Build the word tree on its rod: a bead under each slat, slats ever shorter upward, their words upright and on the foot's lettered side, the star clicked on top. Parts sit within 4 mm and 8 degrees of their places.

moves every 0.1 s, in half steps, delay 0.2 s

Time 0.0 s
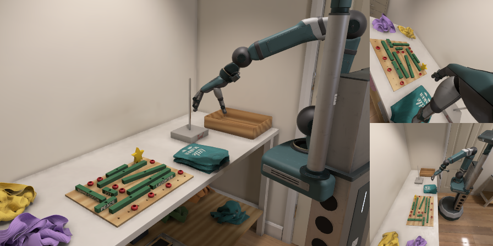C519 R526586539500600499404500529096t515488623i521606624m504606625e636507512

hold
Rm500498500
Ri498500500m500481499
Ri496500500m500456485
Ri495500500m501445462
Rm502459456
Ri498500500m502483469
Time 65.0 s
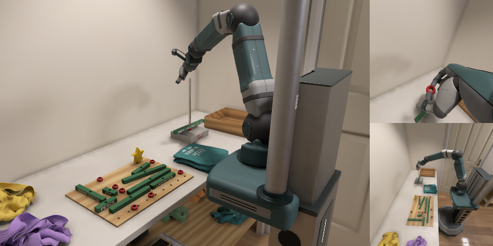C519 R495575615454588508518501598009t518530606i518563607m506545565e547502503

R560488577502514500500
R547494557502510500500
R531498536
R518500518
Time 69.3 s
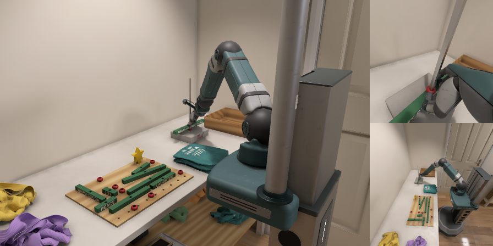C519 R508638637455588514529500596009t517530606i518564608m506545564e543532539

Rt500495500i500504500
Rt499491501i499509499m500499503
Rt499491501m500499506
Rt499495500m500499507
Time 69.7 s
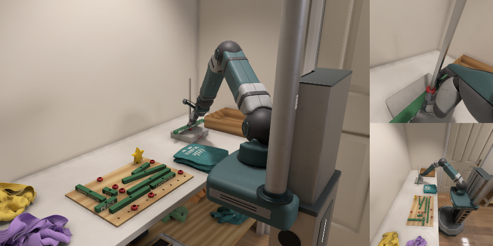C519 R508638637455588514529500596014t518527606i518567608m506545564e543532539

Ri499501500m500500506
Rm500500504
hold
hold
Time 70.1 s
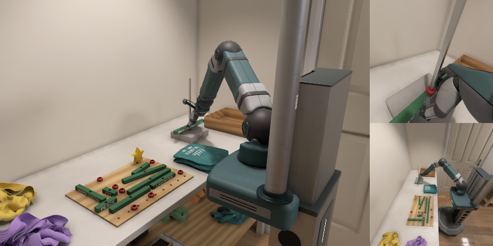C519 R508638637455588514529500596023t516520606i517573608m506543572e543532539

R500490500t499491507i499511509m500500501
R500480500t499487513i499514513
R500476500t499489511i499511510
R500478498t498495506
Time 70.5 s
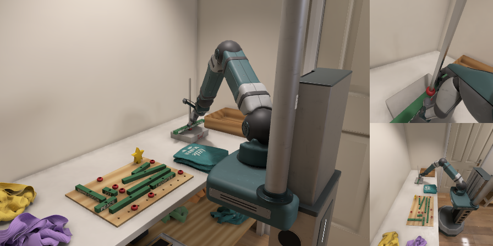C519 R508636637455588514529500596031t516516610i516580614m506543574e543532538

hold
R500494500t500500501
Rt501499501
hold
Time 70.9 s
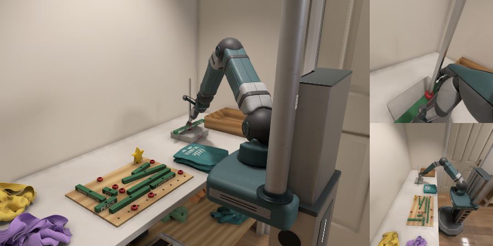C519 R508633637455588514529500596042t515508620i515587621m506543574e543529537

hold
Rt500497501i500503502
Rt501493503i500508504
Rt501486504i500511504
Rt500485502i500514501
Rt500489500
Rt499495499
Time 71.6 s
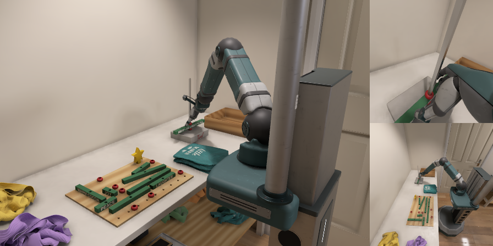C519 R508633637455588514529500596064t516493624i515601625m506543574e543530537

hold
hold
R510492489497496494500t500506501i500495501
R521484477496490487500t500511501i500489501
R532474456489478474500t500513501i500486501
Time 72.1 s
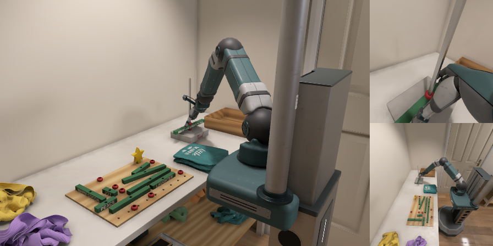C519 R508633637455588514529500596071t515488623i515605624m506543574e543530537

R537470436483464461500t500512500i500487500
R532470424480452455500t500512500i500487500
R527474419476444454500t500512500i500487500
R517478418474440456500t500513500i500487500
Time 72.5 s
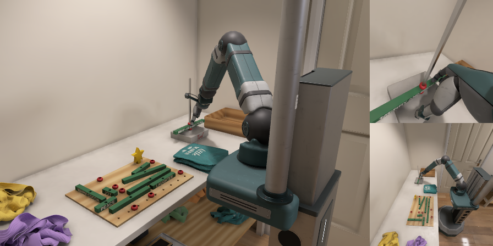C519 R515628626474596499511504599047t515504624i515588625m506543574e546520529

R507482416473436460500t500511500i500488500
R499486417472432464500t500509500i500488500
R493490418472430468500t500509500i500495500
R486492420471428472500t500509500i500495500
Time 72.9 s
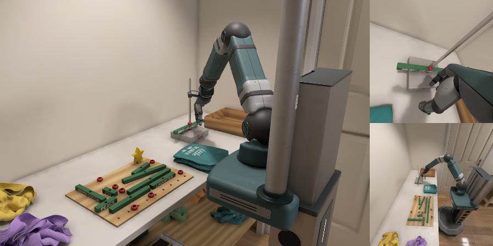C519 R519623608508597479472523593025t515518625i515572625m506543574e546514523

R481494419473428474500t500502499i500496499m500500499
R476498420473426478500t500503500i500498500m500501500
R472500422472426480500t500502499i500498499m500501500
R468502423472424482500t500507499i501495499m500500497
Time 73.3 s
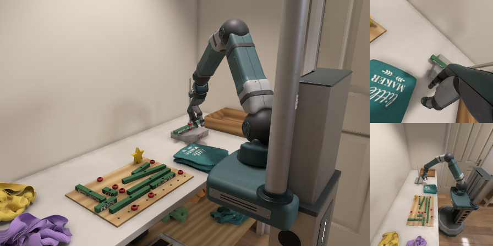C519 R518622593536589473441544568014t515526624i515566625m506543574e543513520

R466504423472424486500t500501500i500499500m500499500
R464506425473424488500t500503500i500497500m500500499
R463506427473424490500t500499500i500501500m500500502
R461508426473424490500t500498501i500502501
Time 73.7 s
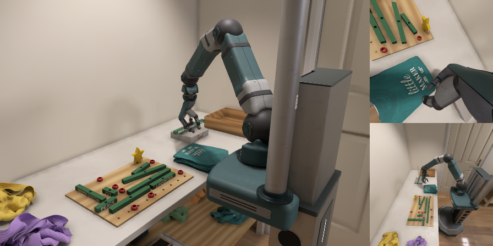C519 R512622575561578486423562513009t515529624i516563625m506543573e536513517

R461510428473424492500
R461512430471424494500
R461514432471426494500
R458514434470426496500
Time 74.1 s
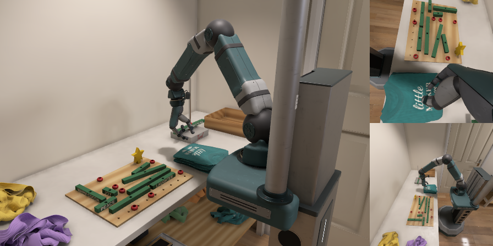C519 R505623563566575505431564466011t515528625i516565626m506543574e530514515

R458516434470426498500
R458516436470426500500
R458518438470428500500
R456520440467428502500
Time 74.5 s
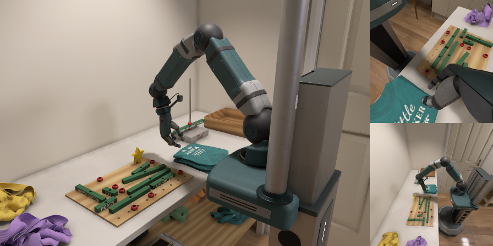C519 R495626549560576524463553424012t515527625i516565626m506543574e520516511

R455522442467428502500
R457524442466430501500
R457526442465430503500
R457528442465430505500
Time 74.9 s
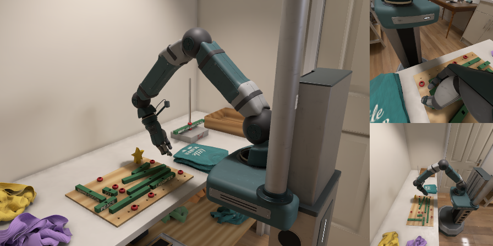C519 R484631534541584534515531406012t515527625i516565626m506543574e508522505

R461530442463432505500
R466530449465438505500
R474528456467444508500
R484522468475458507500
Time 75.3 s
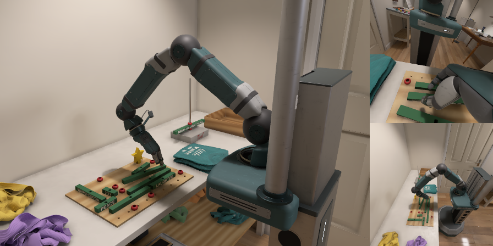C519 R474637521523594527560508420012t515527625i516565626m506543574e500527499

R491514479483474506500
R497506492492488503500
R500502498
hold
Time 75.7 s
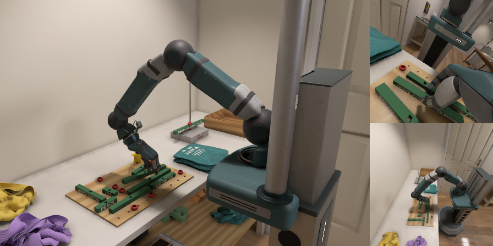C519 R470641515513598517578500437012t515527625i516565626m506543574e498529496

hold
R500500500500500500500
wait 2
R500508502
R500516502
R500520502
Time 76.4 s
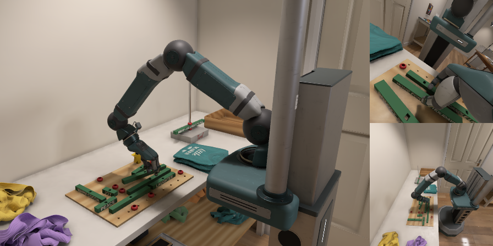C519 R470642514513598516579500439012t515527625i516565626m506543574e497529496

R500520500
R500518500
R500518500
R500514500
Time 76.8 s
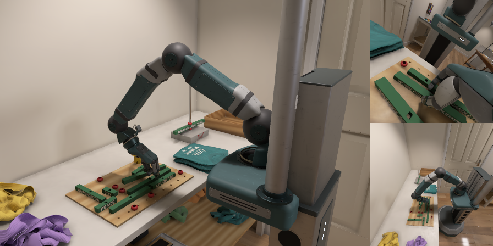C519 R470645515513598516579500439012t515527625i516565626m506543574e496531497

R500510500
hold
hold
hold
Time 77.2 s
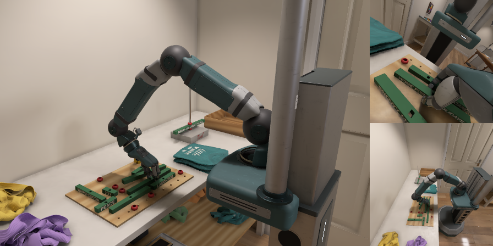C519 R470649515513598516579500439012t515527625i516565626m506543574e495533498

Rt500507500i500494500
hold
Rt500507500i500494500
Rt500504499i500496499
Rt500508497i501492497m500500498
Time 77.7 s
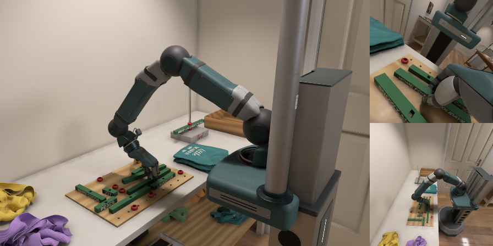C519 R470649515513598516579500439007t515531626i515562627m506543574e495533497

Rt501512496i502488496m500500497
Rm500500497
Rm500500497
Rm500500497
Rm500500497
hold
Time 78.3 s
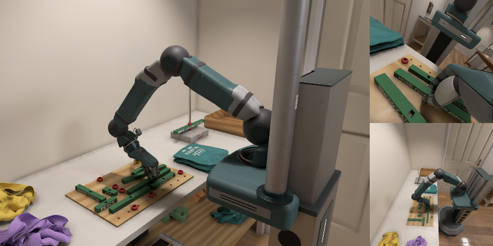C519 R470649515513598516579500439006t515532625i515561626m507544570e495533498

R502492500m500500497
R502478500
R500468502502502500500
R497466506506506501500m500500497
R496466514512518502500
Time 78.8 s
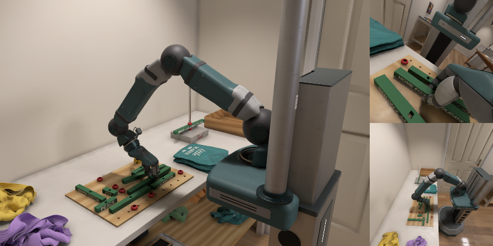C519 R470646515513598516579500439006t515532625i515562626m507544566e496531497

R493464525522532501500
R489462537532546502500m500501498
R484458546538558503500
R479454552540564505500
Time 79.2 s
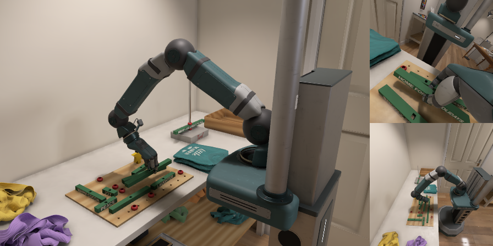C519 R469638519515596525568509427006t515532625i515562626m507544564e500526498

R476454555539566507500
R474456557537568507500
R472456559535570509500
R470458561535570511500
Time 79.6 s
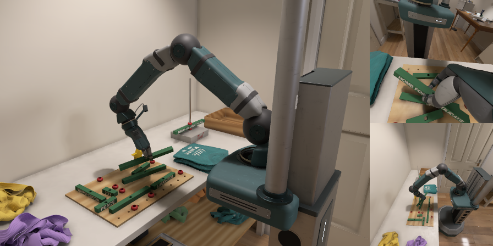C519 R466630529526588540534531411007t515532625i515562626m507545562e503524500

R470462561533572512500
R470466561529572512500
R469468565526572514500
R471472565526572518500
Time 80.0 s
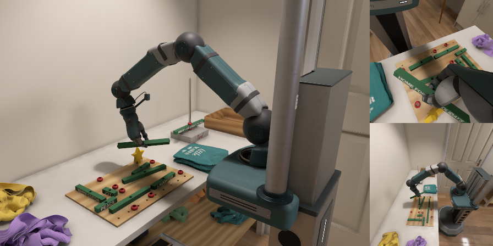C519 R461621542542579543485553417007t515532625i515562626m507545562e506523503

R471478565526572520500
R473484567521572521500
R475490567519574523500
R479498566519574525500
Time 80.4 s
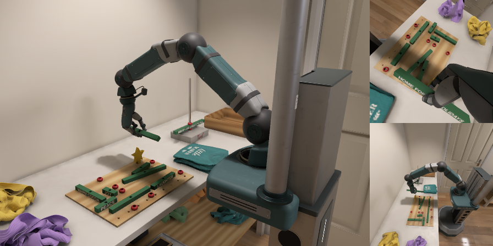C519 R455615557555578530438562452007t515532625i515562626m507545562e509524509

R481508564516572528500
R485516565516572530500
R490526563514572532500
R496534560512570534500
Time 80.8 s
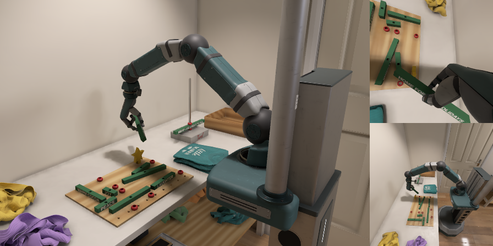C519 R450615570551585511414552501007t515532625i515562626m507545562e511525513

R501542557509570536500
R505550553507570539500
R510558550505568541500
R516566547505564541500
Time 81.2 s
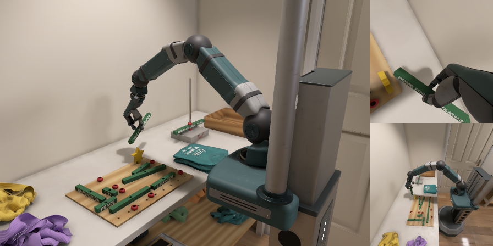C519 R448623582531595495418529549007t515532625i515562626m507545562e514526517

R520572545502562543500
R521570537501556540500
R520564529499546534500
R518556518501530524500
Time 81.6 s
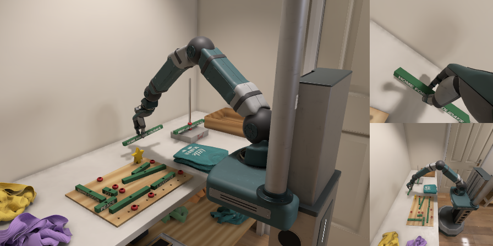C519 R450635590502599490440509579007t515532625i515562626m507545562e516528521

R511546508500514512500
R506536503
R502528500
R500522500503494496500
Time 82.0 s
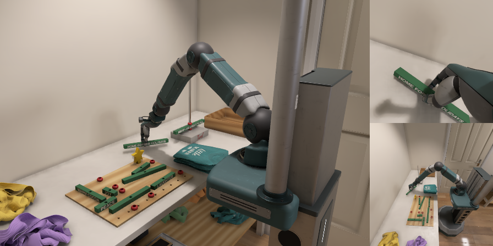C519 R452646595482598492459500591007t515532625i515562626m507545562e516533525

R498510500505484491500
R496502499508476485500
R496498497511472481500
R496498497513468481500
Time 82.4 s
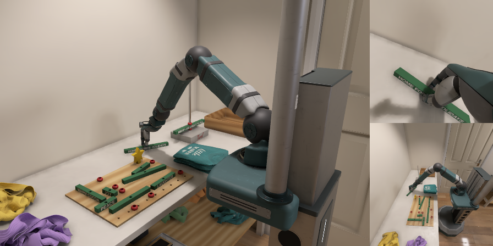C519 R452651595485599493455500589007t515532625i515562626m507545562e515536527

R496498497515468482500
R496500497514468484500
R499500496514468484500
R499500496516468484500
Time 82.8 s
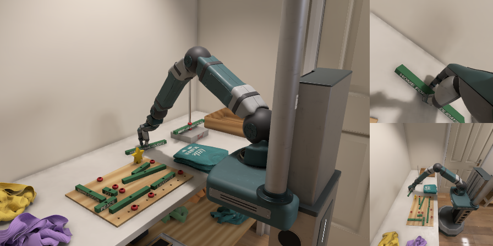C519 R452650595501600501435500576007t515532625i515562626m507545562e513536526

R499500496518468486500
R499502496518470486500
R499502496520470487500
R499500496522470489500
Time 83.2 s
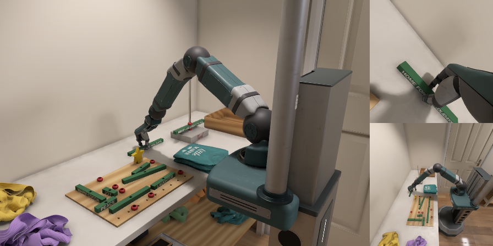C519 R451651594510598515419500559007t515532625i515562626m507545562e513536525

R499500494522470489500
R501502494524472489500
R501502494524472489500
R501502494525472491500
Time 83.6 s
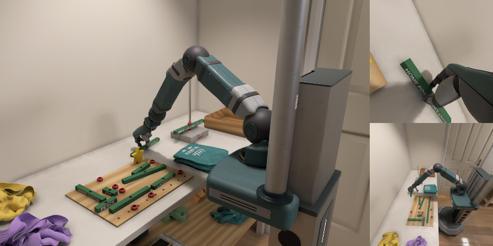C519 R451650594514594532408500540007t515532625i515562626m507545562e512535524

R501502494527474492500
R501502496529476494500
R503502496529478496500
R503502496523484497500
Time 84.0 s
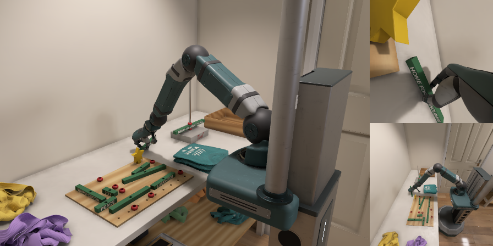C519 R451651594511585552402500521007t515532625i515562626m507545562e511535523

hold
hold
hold
hold
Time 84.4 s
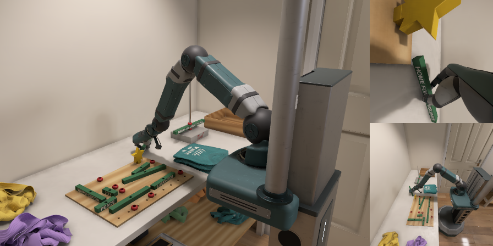C519 R451651593508577563401500512007t515532625i515562626m507545562e511535523

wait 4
R500488500
R500472500
R502450502
R508432503500502500500
R523416511498506502500
